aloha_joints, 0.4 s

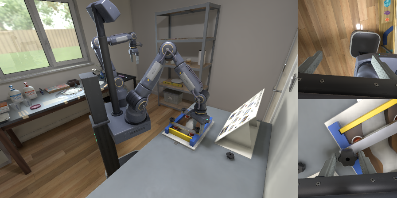R joints -10 36 -67 109 30 42 118, 334 -458 98, 0 0 -100, 12 99 0, 48. L joints 8 -10 8 93 -19 97 -2, 311 319 414, 0 0 -100, 0 -100 0, 110. Torso joints 575. Base. Camera -238 -885 653, 44 78 -44, 85 -52 -6
[0.134, -0.180, 0.138, 1.625, -0.327, 1.690, -0.038, 1.00, -0.166, 0.626, -1.166, 1.910, 0.518, 0.731, 2.066, 0.43, 0.575, 0.000, 0.000, 0.000]

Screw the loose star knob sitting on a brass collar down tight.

[0.134, -0.179, 0.138, 1.625, -0.327, 1.690, -0.038, 1.00, -0.074, 0.532, -0.999, 1.909, 0.314, 0.682, 1.542, 0.43, 0.575, 0.000, 0.000, 0.000]
